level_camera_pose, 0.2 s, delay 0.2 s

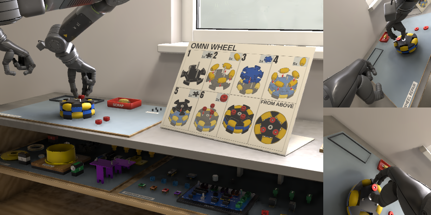R -285 277 1455, 1 100 0, 54 0 84, 31, tips 14 24 124, 24 70 126, 6 70 125, -10 40 66, -21 39 60. L -514 226 1517, 0 100 -1, -85 0 -53, 14, tips 17 -27 106, 17 -67 108, 6 -44 74, -10 -40 66, -21 -39 60. Base. Camera 361, 0 22 98, 100 1 0
R429569614501600500554500584031t500500500i500500500m500500500r500500500l500500500 L371556629500600499415500447014t500500500i500500500m500500500r500500500l500500500 B500500500

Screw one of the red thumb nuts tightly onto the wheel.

R429569614500600500501500600031m500499500r500500499 L371556629500600500415500447013
